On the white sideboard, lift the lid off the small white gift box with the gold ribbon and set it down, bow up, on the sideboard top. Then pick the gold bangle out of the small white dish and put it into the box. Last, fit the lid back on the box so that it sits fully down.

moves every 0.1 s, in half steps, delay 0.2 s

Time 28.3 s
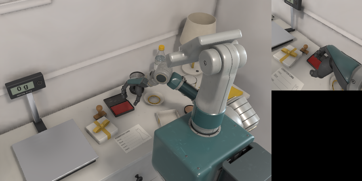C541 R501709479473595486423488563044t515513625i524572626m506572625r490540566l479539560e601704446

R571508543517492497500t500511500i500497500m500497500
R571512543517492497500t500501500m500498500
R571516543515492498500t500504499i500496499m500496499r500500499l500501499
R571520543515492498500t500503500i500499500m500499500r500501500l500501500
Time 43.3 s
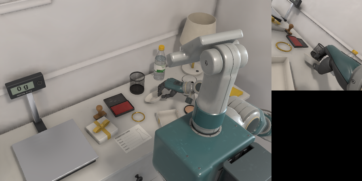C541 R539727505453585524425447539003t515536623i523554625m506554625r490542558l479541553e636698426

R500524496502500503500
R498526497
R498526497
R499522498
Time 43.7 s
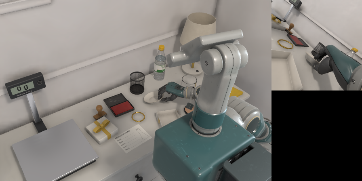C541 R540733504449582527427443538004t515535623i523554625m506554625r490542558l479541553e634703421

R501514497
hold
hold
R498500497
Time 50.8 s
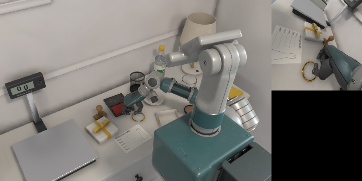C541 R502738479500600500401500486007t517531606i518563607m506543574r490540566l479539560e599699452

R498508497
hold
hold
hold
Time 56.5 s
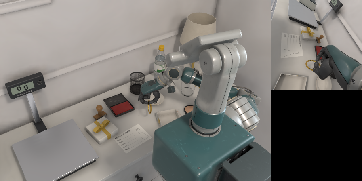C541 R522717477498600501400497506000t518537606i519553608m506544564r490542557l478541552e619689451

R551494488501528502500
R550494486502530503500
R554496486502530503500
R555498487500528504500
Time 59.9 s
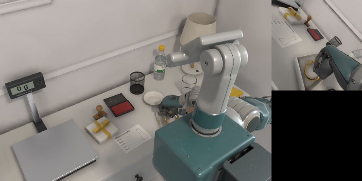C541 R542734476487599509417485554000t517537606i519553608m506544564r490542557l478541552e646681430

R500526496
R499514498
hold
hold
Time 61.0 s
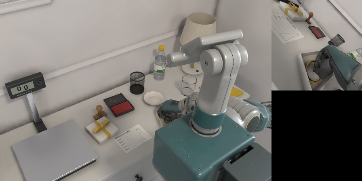C541 R542741476486599510417483554000t517537606i519553608m506544564r490542557l478541552e645685428

hold
Rt501502500
Rt500501500i500499499
Rt500499500i500501500
Rt500499500i500502500
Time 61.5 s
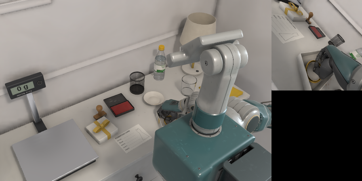C541 R542741476486599510417483554000t517537606i519553608m506544564r490542557l478541552e645685428

Rt500498500i500502500
Rt500495500i499507500m500499503r500499502l500499502
Rt500496500m500500506r500498504l501498503
Rt500498500m500501505r501497504l501497504
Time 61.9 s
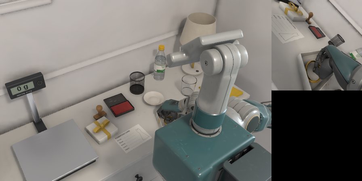C541 R542741476486599510417483554000t517536606i519555608m506544564r490542557l478541552e645685428

Rm500501505r500499505l501498503
Rm500500504r500500504l501499503
R501496497m500500505r500501503
R501482497m500500505r500500502
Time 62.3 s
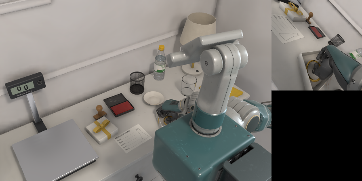C541 R542741476486599510417483554005t517533606i518561608m506544570r490540562l479538556e645685428

R501464495m500500503r500500502l500500501
R500456493m500499500
R497454495l500501501
R490448495502504496500m500500499
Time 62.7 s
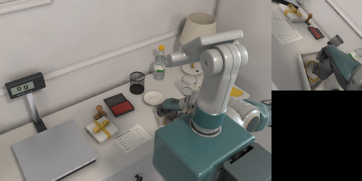C541 R543737476486599510417483554005t517533606i518561608m506544576r490540565l479538558e646683429

R481442493505506492500l500501501
R474440492506506491500
R471444492505506490500
R477456493505504492500
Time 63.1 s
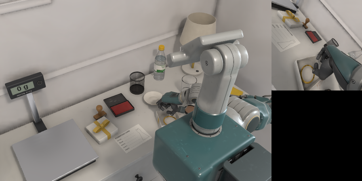C541 R541726475489599512418484556004t517533606i518561608m506544575r490540566l479539559e645680432

R484468493503502493500
R492484495
R498494497
hold
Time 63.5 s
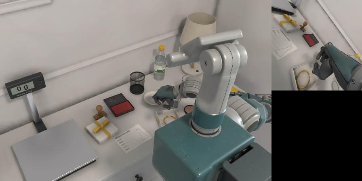C541 R536717474495599515419487558005t517533606i518561608m506544575r490540566l479539560e639685437

hold
hold
Rt500497505i498504506
Rt501486514i497518515
Rt500469518i497534516
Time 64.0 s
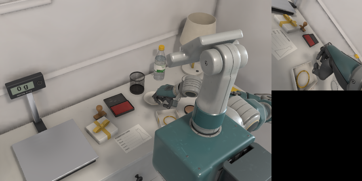C541 R536716474496599515419488558005t517533606i518561608m506544575r490540566l479539560e638685437

Rt500464512i498534508
Rt497470503i500524500
Ri501511498
hold
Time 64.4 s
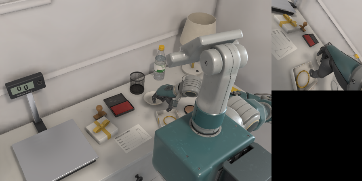C541 R536716474496599515419488558050t518504625i514595626m506544575r490540566l479539560e638685437

hold
R481498493502502499500t500506501i500498501
R461496486502504496500t500512501i500492501
R441496480503504493500t500515501i500489502
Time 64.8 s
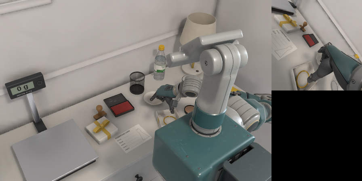C541 R536716474496599515419488558071t515488623i515606624m506544575r490540566l479539560e638685437

R428494474504506491500t500512500i500488501
R420492472505506490500t500512500i500487500
R416492469507506489500t500513500i500489500
R415492468507506489500t500514500i500490500
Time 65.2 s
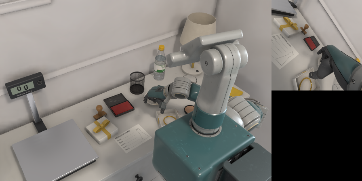C541 R525715471501599517421490560050t515504625i515594626m506544575r490540566l479539560e622697442

R415492468505506490500t500510500i500489500
R416492469505506490500t500502500i500489500
R414492470505506490500t500501500i500495500
R414492470506506491500t500499500i500498500
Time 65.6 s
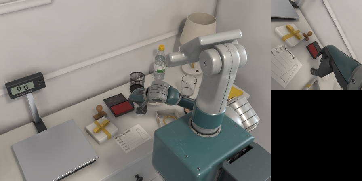C541 R507714465510597521423494563028t515519625i515579626m506544575r490540566l479539560e595705447

R416494469506506491500t500506499i500494499m500500498r500500498l500500499
R416496469505506490500t500500499i500499500m500500499r499500500l501500500
R414498470505506490500t500504499i500495499r500500499
R418510473506504491500t500499500i500502500m500500501r500500501l500500501
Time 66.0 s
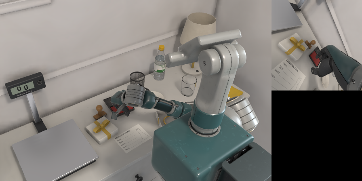C541 R489712459518595524426497567023t515520624i515573626m506544574r490540566l479539559e569706447

R427524477505504492500t500500501
R447536486e460494485
R465544493
R481540495
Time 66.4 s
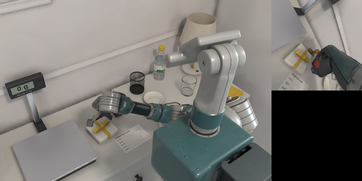C541 R471715454526593527428500569021t515522624i516572625m506544574r490540566l479539560e550703442

R488528496
R495514496
hold
hold
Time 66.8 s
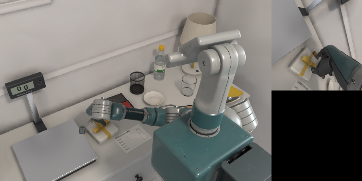C541 R466723454527593527428500570022t515521625i516572625m506544574r490540566l478539560e548704440

hold
R501512502
R504526502
R504528502
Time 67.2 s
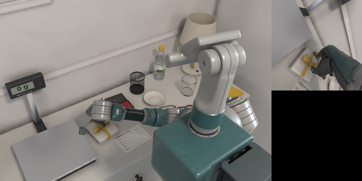C541 R466724453526593527428500570022t515521625i516572625m506544574r490540566l478539560e548704440

R502522499
R501518497
R501516497
hold
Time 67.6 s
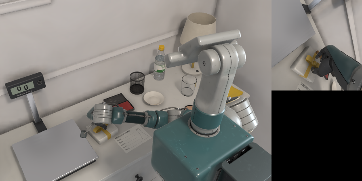C541 R466729454526593527428500570022t515521625i516572625m506544574r490540566l478539560e550706439

hold
R499500498t500504500i500498500
Rt500506500i500496500
hold
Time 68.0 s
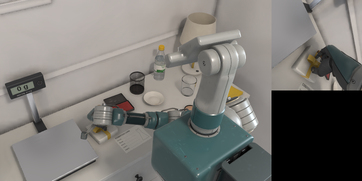C541 R466731454526593527428500570021t515522625i516572625m506544574r490540566l478539560e551707439

Rt500505500i500496500
Rt500505500i500496500
Rt500505500i500496500
Rt500505500i500496500
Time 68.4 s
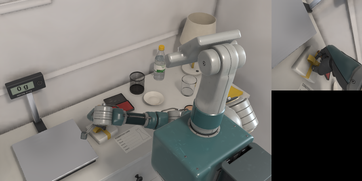C541 R466731454526593527428500570012t515528625i516568625m506544574r490540566l478539560e551707439

Rt500505500i500496500
Rt500505500i500496500
Rt500505500i500495500
Rt500503499i500497499
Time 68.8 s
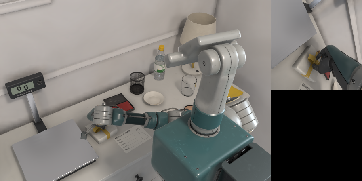C541 R466731454526593527428500570005t515534625i516563626m506544574r490540566l478539560e551707439

Rt501507497i501493497m500500498r500500498l501500498
Rt501510496i502490497m500500497r500500497
Ri501491497m500500497r500500497l501500497
Rm500500497r500500497
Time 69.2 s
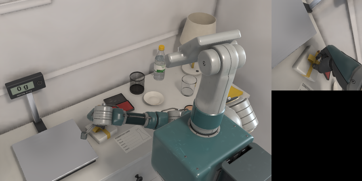C541 R466731454526593527428500570003t515535624i516562625m506544573r490540565l479539559e551706439

Rm500500497r500500497l501500497
Rm500500497r500500497
hold
Rm500500497r500500497l500500498
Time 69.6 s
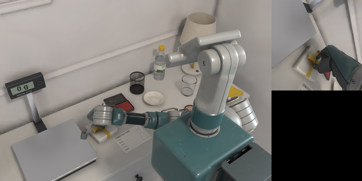C541 R466731454526593527428500570002t515535624i515562625m507544569r490540561l479539556e551707439

R501496497
R501482497
R501464497m500500497r500501498l500501498
R498448497
R501440497
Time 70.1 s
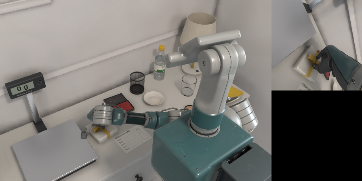C541 R466730454526593527428500570002t515535624i515562625m507544566r490540558l479539553e550706439

R523436503500504500500m500501498r499501499l500501499
R547436509500510500500
R573460516500516500500e536496525
R587482520502518499500t500509497r500502499l500501500e558492537
